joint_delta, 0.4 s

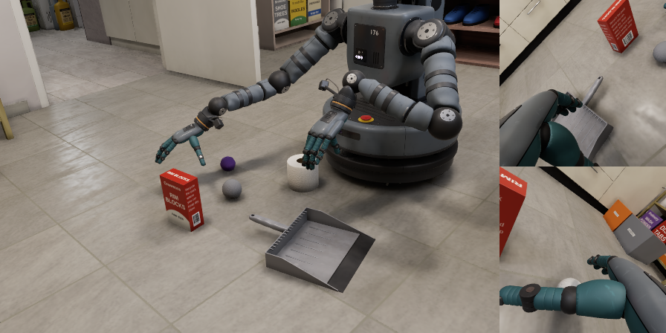R joints 41 25 -23 53 13 -41 28, 637 -326 99, 22 -6 -97, 93 -28 23, 96, tips 103 -2 85, 23 124 115, 4 129 120, -15 125 114, -32 112 97. L joints 41 40 -57 131 24 -98 66, 396 101 191, 0 0 -100, -100 0 0, 96, tips 15 12 123, 21 -106 124, 4 -106 125, -13 -107 122, -28 -104 102. Torso joints 25. Camera 1170 962 762, -47 -76 -45, -83 56 -8

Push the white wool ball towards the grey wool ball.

R529462494359484600494500t500501501i500500501m500500500r500500500l500500500
